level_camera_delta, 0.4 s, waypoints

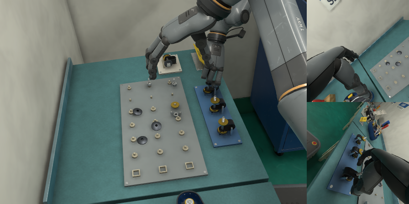R 141 695 875, -27 96 2, -10 0 -100, 22, tips 17 20 107, 26 73 109, 6 44 75, -13 40 67. L 26 385 551, 0 100 0, 100 0 -1, 96, tips 17 13 122, 29 -106 123, 6 -107 125, -18 -107 121. Camera 753, -6 66 75, 100 8 0

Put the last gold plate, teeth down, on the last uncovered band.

R443492477504477492499t500500500i500500500m500500499r500500500 L500500500
